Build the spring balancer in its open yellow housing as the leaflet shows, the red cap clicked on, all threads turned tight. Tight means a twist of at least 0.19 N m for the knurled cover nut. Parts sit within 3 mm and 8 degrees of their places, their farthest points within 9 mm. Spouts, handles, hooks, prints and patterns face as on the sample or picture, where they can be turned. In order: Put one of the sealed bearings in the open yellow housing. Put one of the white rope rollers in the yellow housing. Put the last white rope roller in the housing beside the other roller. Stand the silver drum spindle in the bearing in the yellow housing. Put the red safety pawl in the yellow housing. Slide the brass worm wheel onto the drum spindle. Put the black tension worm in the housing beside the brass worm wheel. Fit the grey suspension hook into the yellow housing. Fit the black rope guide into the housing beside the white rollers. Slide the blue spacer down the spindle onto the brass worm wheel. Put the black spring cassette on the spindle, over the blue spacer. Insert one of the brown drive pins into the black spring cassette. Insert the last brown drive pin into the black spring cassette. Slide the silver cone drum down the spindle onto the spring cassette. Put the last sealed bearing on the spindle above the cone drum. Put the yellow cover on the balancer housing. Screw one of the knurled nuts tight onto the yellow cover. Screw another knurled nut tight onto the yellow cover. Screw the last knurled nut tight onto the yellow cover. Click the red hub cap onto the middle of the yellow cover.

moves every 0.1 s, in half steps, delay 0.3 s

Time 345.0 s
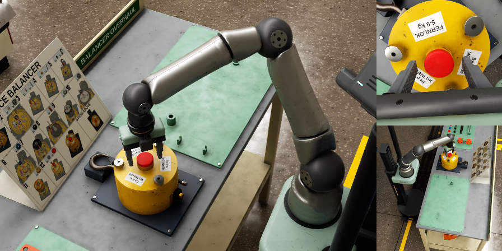C548 R470793482500600500595500532070e553717516

R595468506e598470487
R590484506e589486500
R571496507
R544510503
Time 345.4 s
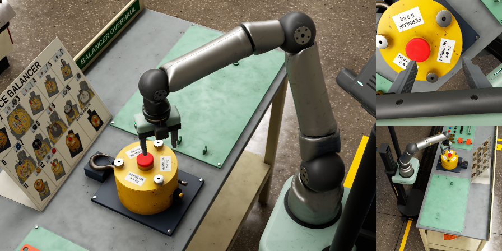C548 R483783483499600500595501532070e568710512

R522514501
R507510499
hold
hold
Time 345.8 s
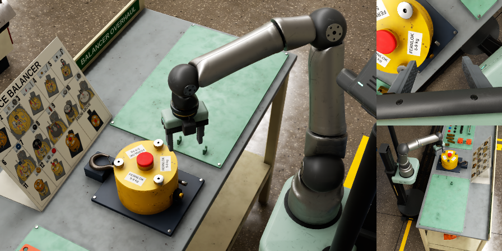C548 R498782484499600500595501532070e583708513

hold
hold
hold
hold
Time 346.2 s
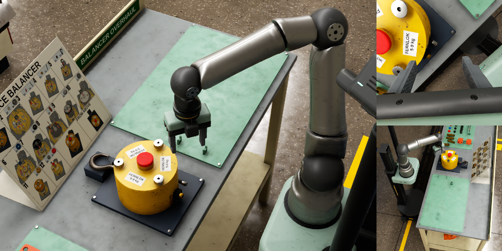C548 R499783484500600500595500532070e583708513

hold
hold
hold
hold
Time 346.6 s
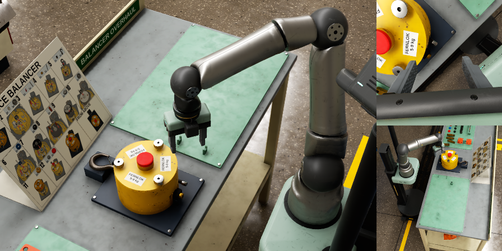C548 R499783484500600500595500532070e583708513

hold
hold
hold
hold
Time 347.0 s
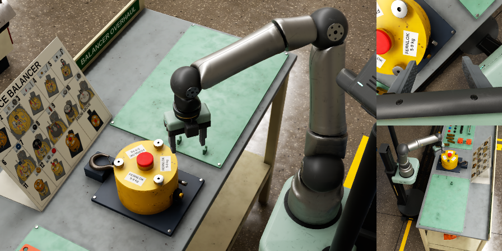C548 R499783484500600500595500532070e583708513

done
